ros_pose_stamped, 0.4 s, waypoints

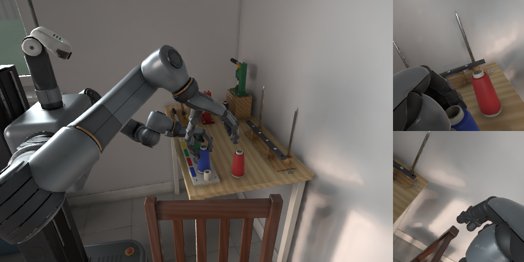R 514 -208 315, 0 1 -100, 100 0 0, 96, tips 17 -13 122, 29 106 123, 6 107 125, -18 107 121. L 539 41 109, 40 -19 -89, -89 -32 -33, 38, tips 17 -13 124, 25 -67 124, 6 -67 125, -14 -43 56. Base. Camera 411 -766 628, 11 88 -47, 99 -13 -2
right_pose: {position: {x: 0.5144, y: -0.2081, z: 0.3150}, orientation: {x: -0.707, y: -0.707, z: -0.004, w: 0.000}}
right_gripper: {position: 0.0960}
right_thumb: {thumb_x: 0.0169, thumb_y: -0.0127, thumb_z: 0.1219}
right_index: {index_x: 0.0291, index_y: 0.1060, index_z: 0.1235}
right_middle: {middle_x: 0.0056, middle_y: 0.1070, middle_z: 0.1246}
right_ring: {ring_x: -0.0180, ring_y: 0.1068, ring_z: 0.1211}
left_pose: {position: {x: 0.5390, y: 0.0408, z: 0.1086}, orientation: {x: -0.782, y: 0.580, z: -0.225, w: 0.043}}
left_gripper: {position: 0.0376}
left_thumb: {thumb_x: 0.0174, thumb_y: -0.0132, thumb_z: 0.1238}
left_index: {index_x: 0.0254, index_y: -0.0673, index_z: 0.1245}
left_middle: {middle_x: 0.0056, middle_y: -0.0673, middle_z: 0.1246}
left_ring: {ring_x: -0.0136, ring_y: -0.0431, ring_z: 0.0565}
base: {forward: 0.0000, left: 0.0000, turn_left: 0.000}

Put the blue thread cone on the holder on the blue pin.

right_pose: {position: {x: 0.5143, y: -0.2082, z: 0.3150}, orientation: {x: -0.707, y: -0.707, z: -0.004, w: 0.000}}
left_pose: {position: {x: 0.5388, y: 0.0401, z: 0.1114}, orientation: {x: -0.781, y: 0.580, z: -0.225, w: 0.043}}
left_gripper: {position: 0.0385}
left_thumb: {thumb_x: 0.0173, thumb_y: -0.0119, thumb_z: 0.1238}
left_index: {index_x: 0.0254, index_y: -0.0685, index_z: 0.1247}
left_middle: {middle_x: 0.0056, middle_y: -0.0684, middle_z: 0.1246}
left_ring: {ring_x: -0.0135, ring_y: -0.0432, ring_z: 0.0565}
